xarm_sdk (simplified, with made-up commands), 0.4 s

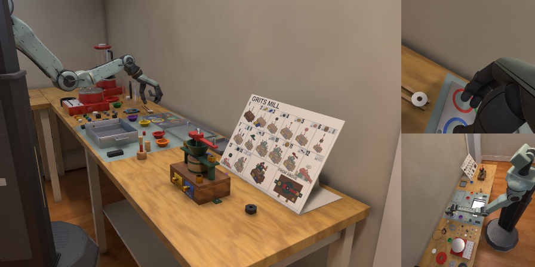R 450 -592 873, -1 0 -100, 23 -97 0, 41, tips 19 26 149, 31 86 150, 8 86 150, -13 48 80. Base. Camera -1454 -614 1327, 94 -13 -33, -14 -99 0
arm.set_servo_cartesian([449.6, -592.1, 873.1, -180.0, 0.3, 13.5])
arm.set_gripper_position(306)
arm.move_thumb(19.3, 25.7, 148.6)
arm.move_index(30.9, 86.4, 149.9)
arm.move_middle(8.4, 86.2, 149.7)
arm.move_ring(-13.5, 48.2, 79.6)
base.move(0.0, 0.0, 0.0)

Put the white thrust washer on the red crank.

arm.set_servo_cartesian([500.5, -578.0, 862.2, -180.1, -0.3, 15.4])
arm.set_gripper_position(308)
arm.move_thumb(19.4, 26.0, 148.5)
arm.move_middle(8.4, 86.3, 149.6)
arm.move_ring(-13.5, 48.1, 79.8)
